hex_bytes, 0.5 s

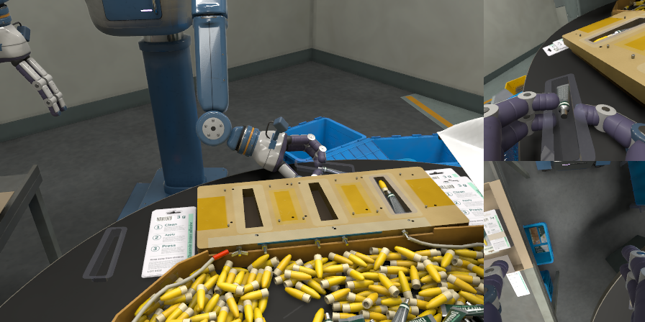R -427 280 738, -1 100 0, 100 1 -10, 126, tips 0 -75 146, 12 74 147, -12 74 147. L 142 445 738, 92 36 -15, -27 30 -91, 15, tips 0 18 129, 12 -13 129, -12 -15 130. Camera 460, -3 49 87, 100 5 0

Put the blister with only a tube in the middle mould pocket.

80080080080080080000080080080080080080080080080094478E781800800800FF68007EF80280080F800800821801
